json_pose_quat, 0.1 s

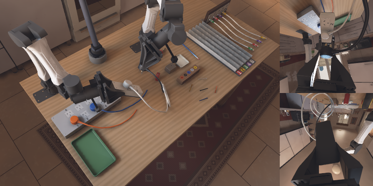R 353 -84 976, 25 97 6, -93 26 -26, 55. L 361 27 1073, -12 -83 -55, 85 -37 37, 36. Camera 783 -365 1761, -40 37 -84, 60 80 6
{"right": {"position": [0.353, -0.084, 0.976], "rotation": [0.629, -0.485, 0.484, 0.367], "gripper": 0.055}, "left": {"position": [0.361, 0.027, 1.073], "rotation": [0.385, 0.778, 0.410, -0.279], "gripper": 0.036}}

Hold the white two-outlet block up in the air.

{"right": {"position": [0.353, -0.084, 0.979], "rotation": [0.640, -0.493, 0.470, 0.356], "gripper": 0.044}, "left": {"position": [0.362, 0.028, 1.065], "rotation": [0.387, 0.787, 0.388, -0.284], "gripper": 0.026}}
